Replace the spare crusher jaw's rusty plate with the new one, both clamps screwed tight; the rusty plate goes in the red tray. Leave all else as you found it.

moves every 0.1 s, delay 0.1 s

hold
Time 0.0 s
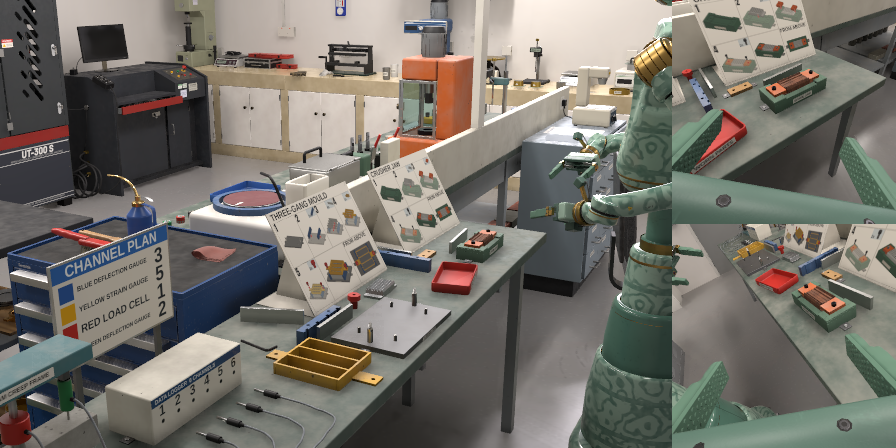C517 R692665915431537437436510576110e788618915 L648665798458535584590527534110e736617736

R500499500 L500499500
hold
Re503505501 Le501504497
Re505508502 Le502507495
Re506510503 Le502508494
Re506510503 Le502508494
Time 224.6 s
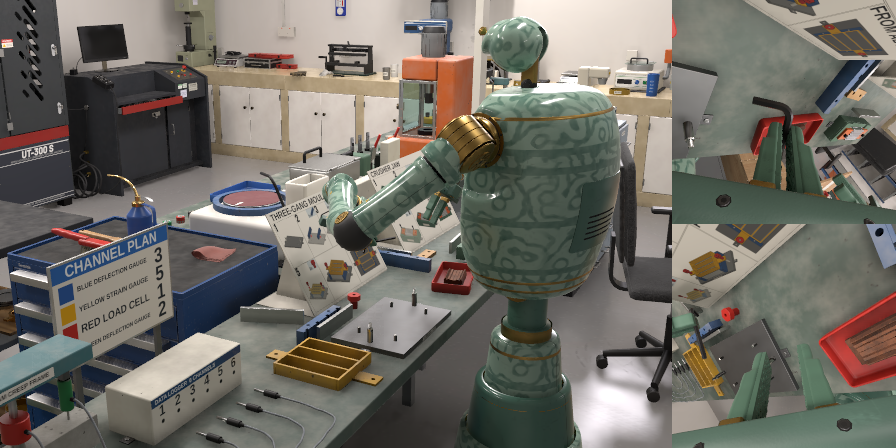C517 R574672813458588476564547561026e668627839 L518678778539582541494458590006e506635684

R546513526516507493500 L464509458478467491500
R546513526517507493500 L464508458479466492500
R546513526517507494500 L464509458480466494500
R547512527516507494500 L464509458481466495500
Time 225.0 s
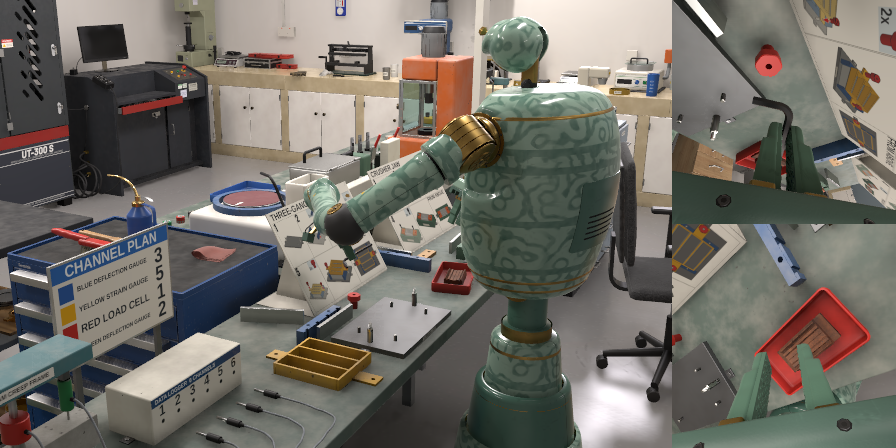C517 R591677823465594500573528562026e683619837 L504681762532589533451486586006e502627672

R547511527516507495500 L463509458482465495500
R547511526517507495500 L463509458483464496500
R546511526517507495500 L464508459484464497500
R536508520513505496500 L464508459484463499500
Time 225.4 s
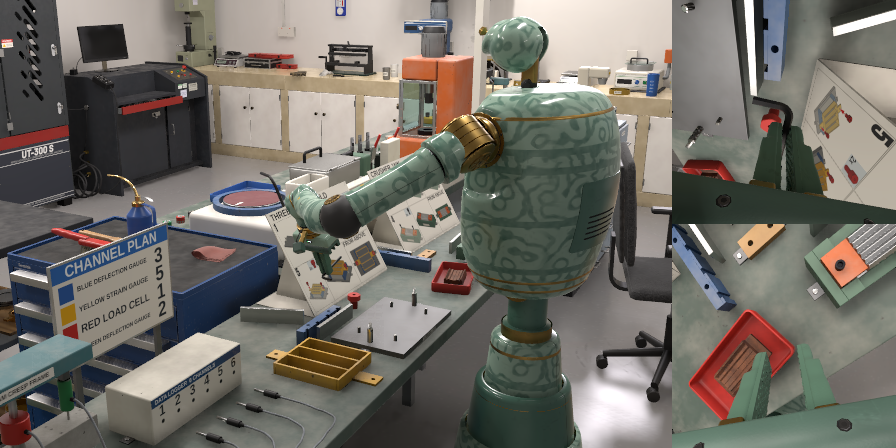C517 R611682835473593526581507558026e695610834 L488685744523594524413509549006e501621664

R517503510507502498500 L464509458485463500500
R504501502 L464509458487463500500
L464508458488462501500
L464508458488462502500
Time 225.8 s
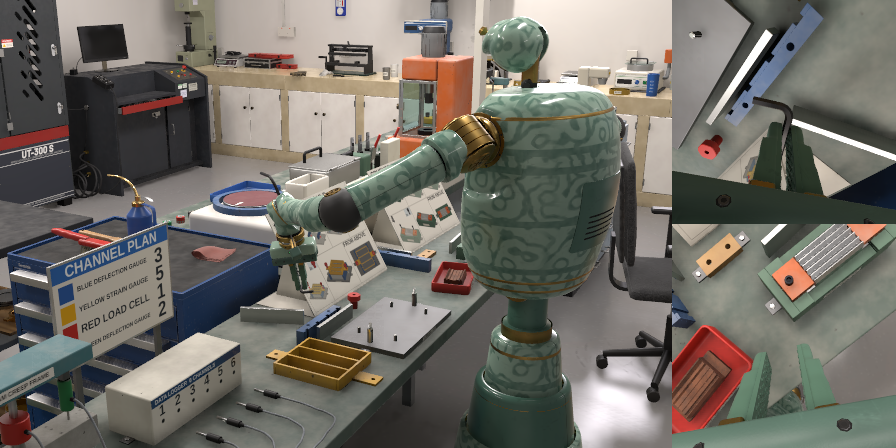C517 R618683839476591535583500556026e697608834 L472689726514598514401515492006e501616658

L464508459489462503500
L465510460490463504500
L467515463492466505500
L475525472494474505500
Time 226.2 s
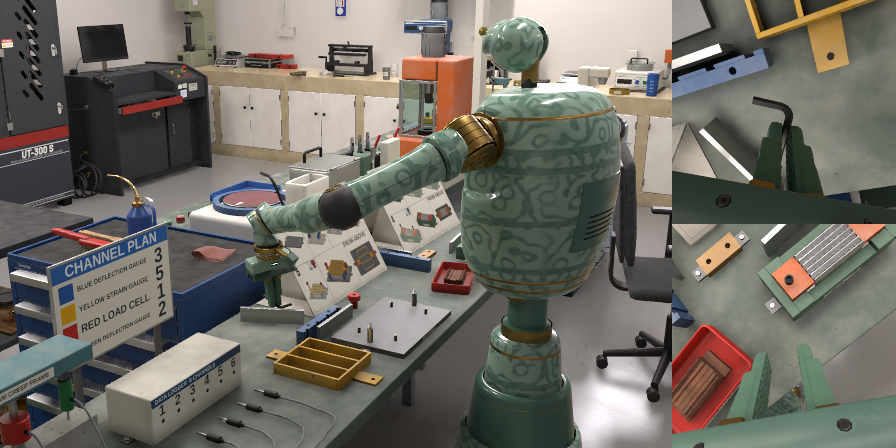C517 R618683839476591535583500556026e697608834 L456693709504600504421506439006e501615657

L486535484497485504500
L494540493499493502500
L499538499
L501530501
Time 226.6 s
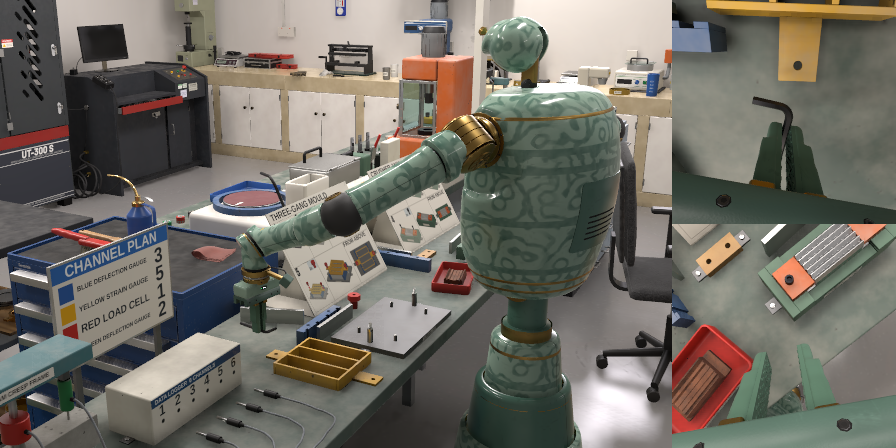C517 R618683839476591535583500556026e697608834 L450708702501600500436501423006e502623664

L501520501
L501510501
L501504501
hold
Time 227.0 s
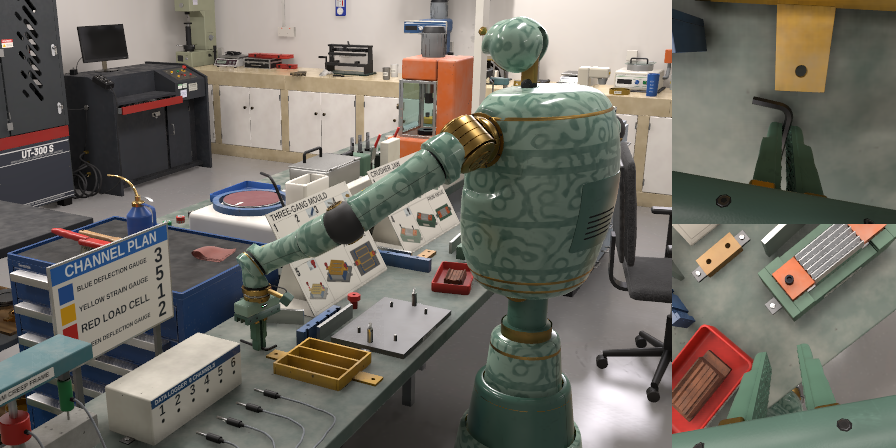C517 R618683839476591535583500556026e697608834 L450716702500600500436500423006e503626667

hold
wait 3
R500500500 L500500501
hold
hold
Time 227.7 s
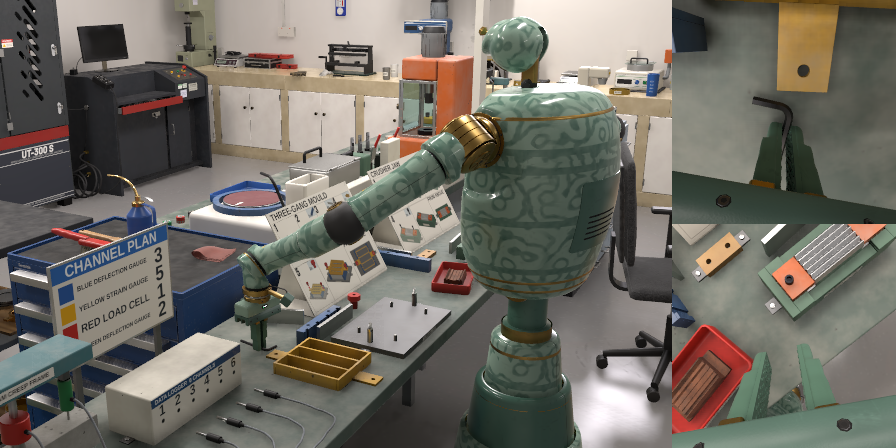C517 R618684839476591535583500556026e697608834 L450716702500600501436500423006e503626667

R500500500
hold
L500500500499500500520
hold
L500500500500500500500
hold
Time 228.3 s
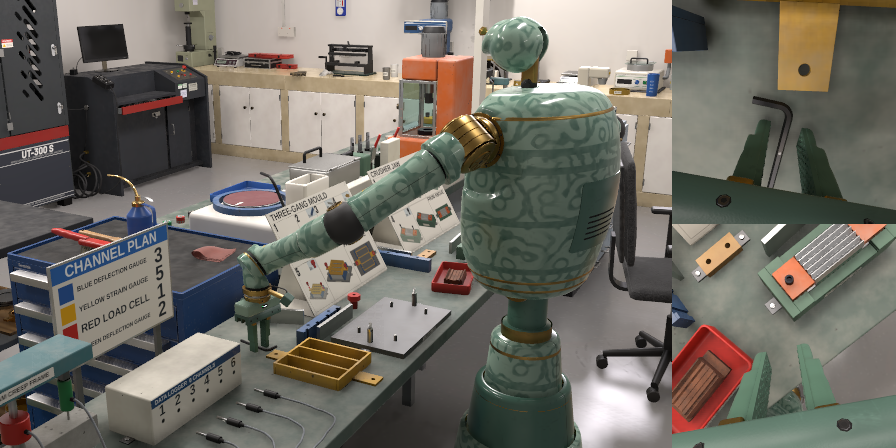C517 R618684839476591535583500556026e697608834 L450716703500600500436500423026e503627667

L501497499
L501483499
L501467500
L502459499500500502500
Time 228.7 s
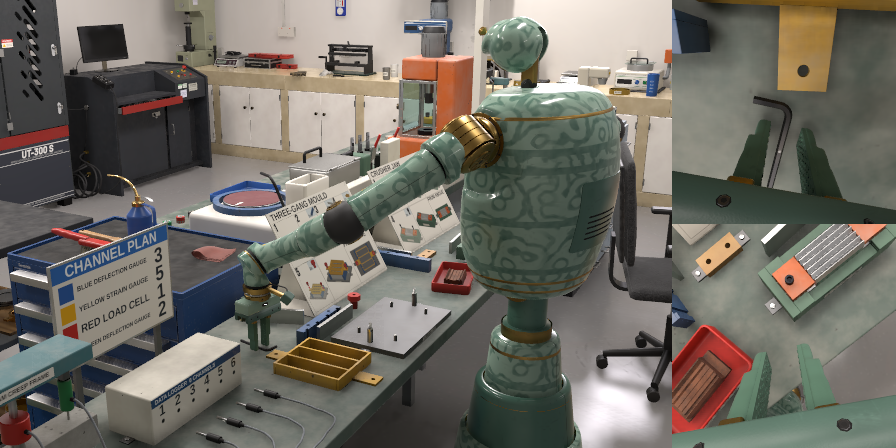C517 R618684839476591535583500556026e697608834 L450711702500600500436500423026e502623663

L506459499501500505500
L512464498502500510500
L518470497502500515500
L521475497502500516500
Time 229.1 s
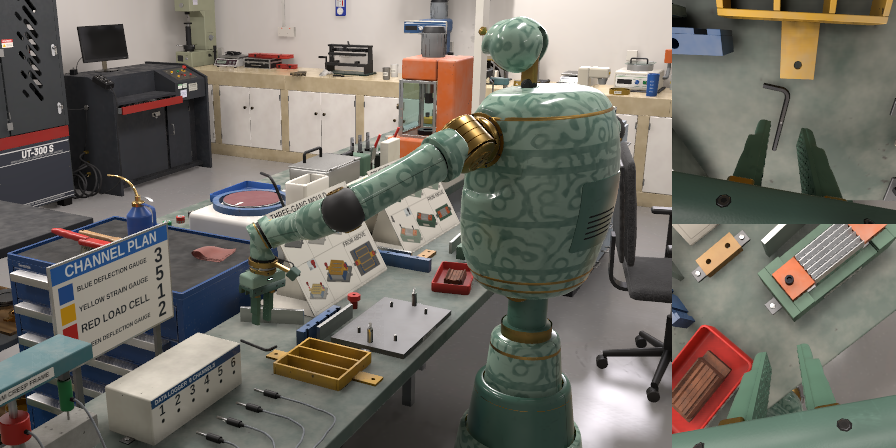C517 R618684839476591535583500556026e697608834 L454695702488599501436493423026e504611648

L521477498503500516500
L520479498503500516500
L519480498502500515500
L512487499502500509500
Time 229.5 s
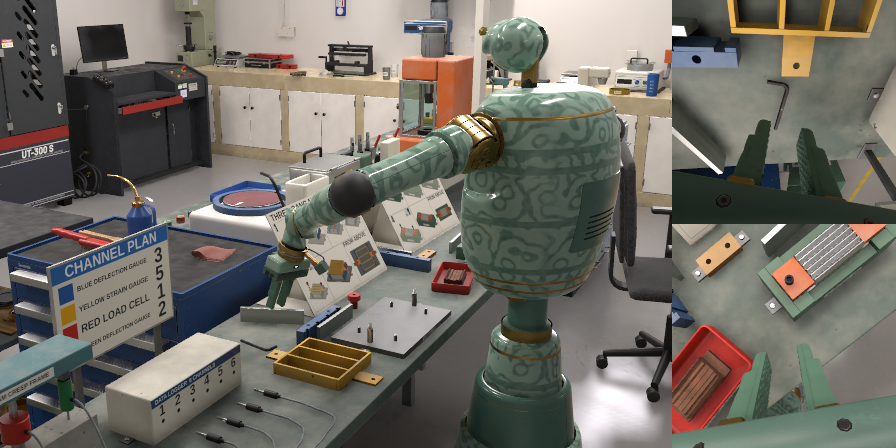C517 R618684839476591535583500556026e697608834 L463685701463593505440480423026e508600638

L504495500501500503500
hold
hold
hold
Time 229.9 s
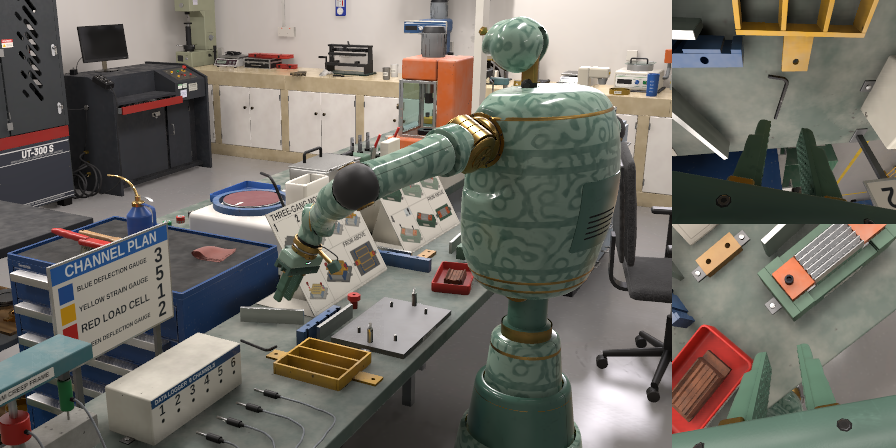C517 R618684839476591535583500556026e697608834 L465683701458591506441478423026e508599637

hold
hold
hold
hold
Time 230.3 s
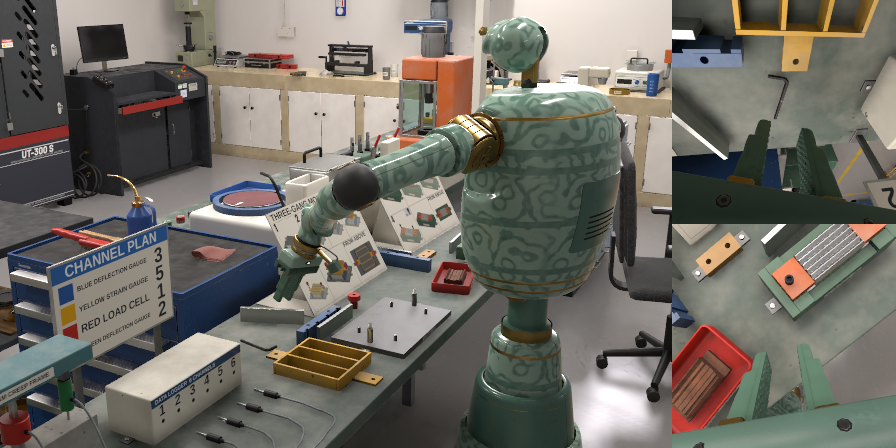C517 R618684839476591535583500556026e697608834 L465683701458591506441478423026e508599637

hold
hold
hold
hold
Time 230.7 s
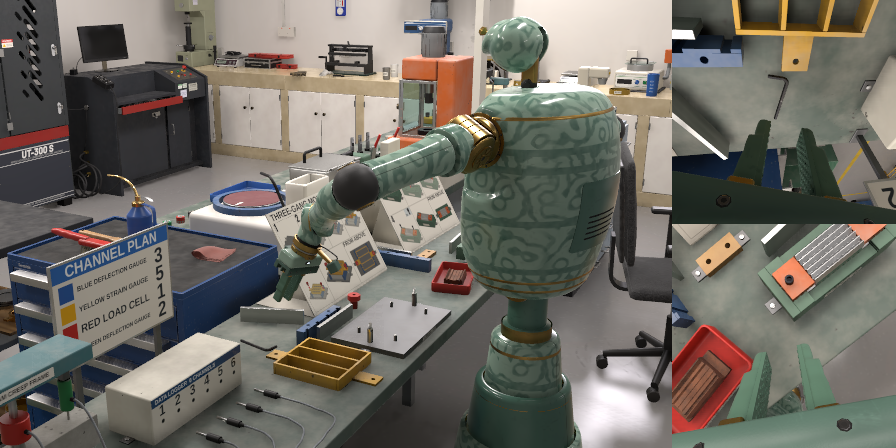C517 R618684839476591535583500556026e697608834 L465683701458591506441478423026e508599637

hold
hold
hold
hold
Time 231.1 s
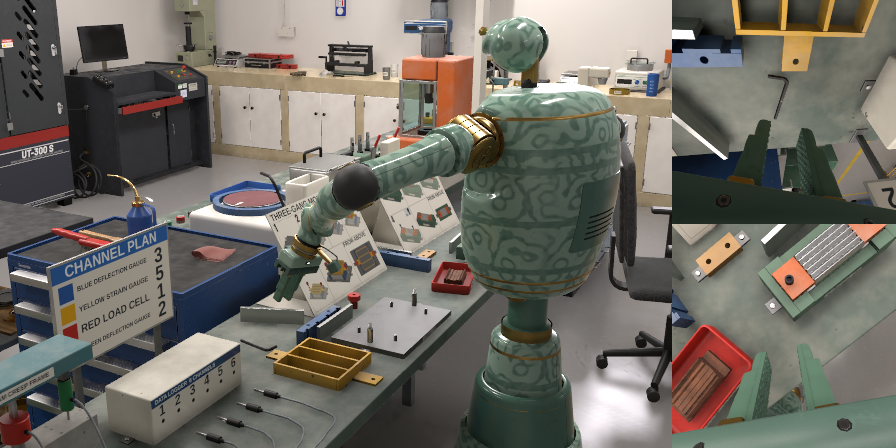C517 R618684839476591535583500556026e697608834 L465683701458591506441478423026e508599637

done
